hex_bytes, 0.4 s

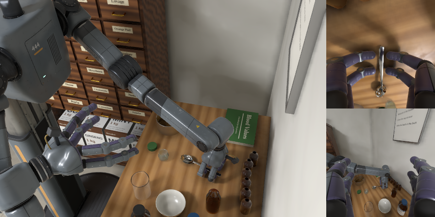R -174 582 561, 74 7 67, 67 -5 -74, 151, tips 22 -87 176, 22 87 176, -22 87 176, -22 -87 176. L 133 1096 781, -6 100 4, -54 0 -84, 24, tips 22 21 156, 22 -21 156, -22 -21 155, -22 22 156. Camera 1094, -4 68 73, 100 6 0

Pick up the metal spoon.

8008007FF800800800000800800800800800800800800800800800800801805803800800800ED98007C58028008408028008408068007B0807
